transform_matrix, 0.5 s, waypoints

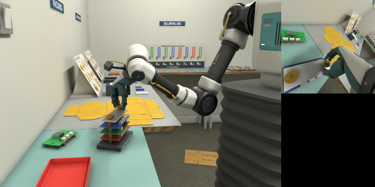R 430 -365 931, 0 0 -100, 12 -99 0, 35, tips 15 22 124, 23 72 125, 6 72 125, -10 40 66, -21 39 59. Base. Camera 757 500 1190, -42 -88 -22, -90 43 0
matrix: 0.993 0.116 0.002 0.430 0.116 -0.993 -0.003 -0.365 0.002 0.003 -1.000 0.931; gripper: 0.035; thumb: 0.015 0.022 0.124; index: 0.023 0.072 0.125; middle: 0.006 0.072 0.125; ring: -0.010 0.040 0.066; little: -0.021 0.039 0.059
base: 0.000 0.000 0.000

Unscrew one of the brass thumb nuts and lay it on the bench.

matrix: 0.993 0.121 -0.003 0.430 0.121 -0.993 -0.001 -0.365 -0.003 0.001 -1.000 0.930; gripper: 0.029; thumb: 0.015 0.026 0.124; index: 0.023 0.068 0.125; middle: 0.006 0.069 0.125
